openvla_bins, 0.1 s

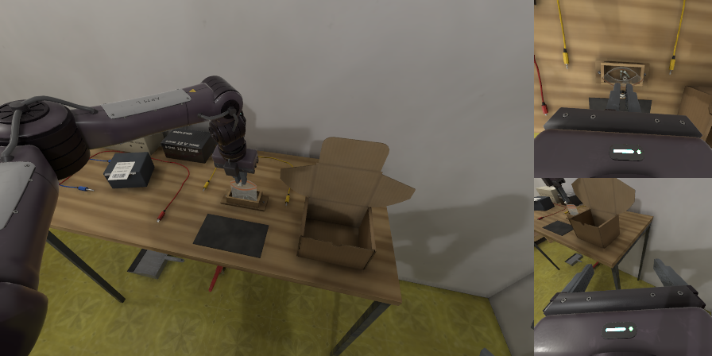R 412 273 397, -30 -33 89, 94 -27 21, 110. L -77 4 715, 6 57 82, 97 17 -19, 9. Base. Head 13 44. Camera 617, 0 -72 -70

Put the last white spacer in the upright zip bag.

128 128 128 128 128 128 255 129 126 132 122 126 129 1 128 128 128 128 128
